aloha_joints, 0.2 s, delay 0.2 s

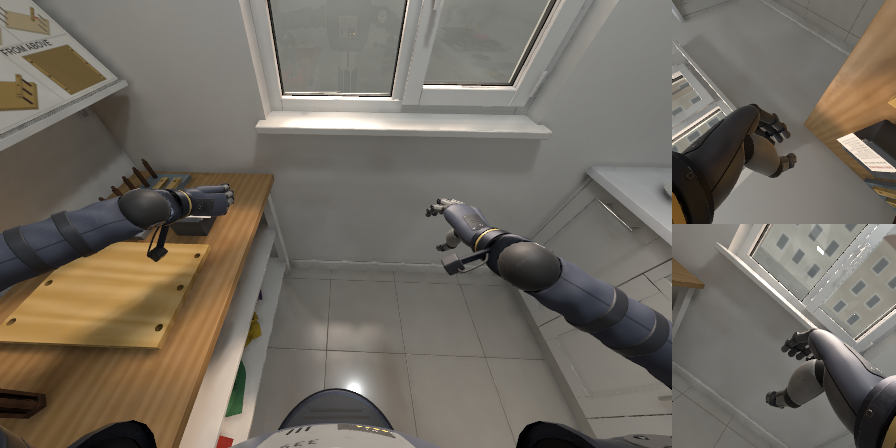R joints 11 65 -23 138 16 -55 55, 493 -243 1050, 46 8 -88, 87 15 47, 70, tips 15 5 125, 21 89 125, 4 89 125, -12 90 121, -27 89 109. L joints 72 73 -83 115 39 -39 -45, 599 343 1055, 81 44 -38, -26 86 44, 25, tips 15 -27 124, 21 -67 125, 4 -67 125, -13 -68 121, -28 -70 109. Torso joints 763. Base. Head 0 48. Camera 129 1 1473, 67 0 -74, 0 -100 0
[1.257, 1.272, -1.455, 2.007, 0.675, -0.687, -0.785, 0.27, 0.015, -0.027, 0.124, 0.021, -0.067, 0.125, 0.004, -0.067, 0.125, -0.013, -0.068, 0.121, -0.028, -0.070, 0.109, 0.184, 1.143, -0.400, 2.404, 0.286, -0.958, 0.960, 0.72, 0.015, 0.005, 0.125, 0.021, 0.089, 0.125, 0.004, 0.089, 0.125, -0.012, 0.090, 0.121, -0.027, 0.089, 0.109, 0.763, 0.000, 0.000, 0.000, 0.002, 0.836]

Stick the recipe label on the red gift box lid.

[1.430, 0.960, -1.630, 1.750, 0.686, -1.237, -1.221, 0.27, 0.015, -0.027, 0.124, 0.021, -0.068, 0.125, 0.004, -0.067, 0.125, -0.013, -0.068, 0.121, -0.028, -0.070, 0.109, 0.185, 1.144, -0.400, 2.404, 0.290, -0.957, 0.959, 0.73, 0.015, 0.005, 0.125, 0.021, 0.089, 0.125, 0.004, 0.089, 0.125, -0.012, 0.090, 0.121, -0.028, 0.091, 0.108, 0.763, 0.000, 0.000, 0.000, 0.004, 0.836]
